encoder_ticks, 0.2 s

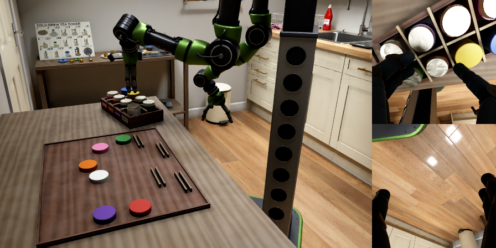R joints 3 -9 66 -9 -97 3, 246 -269 661, -2 -16 -99, 100 -1 -2, 126, tips 0 -75 146, 12 74 147, -12 74 147. L joints 6 -2 110 36 -93 115, 468 195 944, -1 2 -100, 41 -91 -2, 56, tips 0 37 146, 12 -35 147, -12 -36 147. Torso joints 735. Base. Camera -155 1281 1308, 32 -86 -39, -94 -35 0
2085,1941,2797,1950,940,2080,126,0,-75,146,12,74,147,-12,74,147,2111,2023,3300,2463,993,3360,56,0,37,146,12,-35,147,-12,-36,147,735,0,0,2048

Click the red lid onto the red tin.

2085,1942,2796,1950,941,2080,126,0,-75,146,12,74,147,-12,74,147,2241,1953,3383,2442,1010,3408,59,0,39,146,12,-37,147,-12,-38,147,735,0,0,2048
